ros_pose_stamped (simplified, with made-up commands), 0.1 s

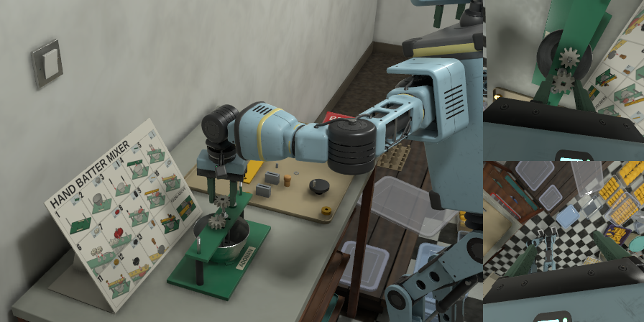R 382 -347 346, 0 0 -100, 0 -100 0, 110. L 266 681 163, 1 0 -100, 80 60 1, 40. Base. Camera -730 1453 1067, 65 -54 -53, -64 -77 1
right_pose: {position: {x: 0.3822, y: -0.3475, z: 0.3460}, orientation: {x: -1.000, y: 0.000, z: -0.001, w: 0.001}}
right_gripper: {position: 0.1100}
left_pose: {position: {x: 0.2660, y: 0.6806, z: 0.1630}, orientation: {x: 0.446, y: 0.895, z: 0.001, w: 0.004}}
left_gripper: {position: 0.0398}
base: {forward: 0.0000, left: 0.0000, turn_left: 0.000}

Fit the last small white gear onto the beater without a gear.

right_pose: {position: {x: 0.3827, y: -0.3471, z: 0.3460}, orientation: {x: -1.000, y: 0.000, z: -0.001, w: 0.000}}
left_pose: {position: {x: 0.2639, y: 0.6786, z: 0.1593}, orientation: {x: 0.446, y: 0.895, z: 0.000, w: 0.004}}
left_gripper: {position: 0.0317}
base: {forward: 0.0002, left: 0.0000, turn_left: 0.000}
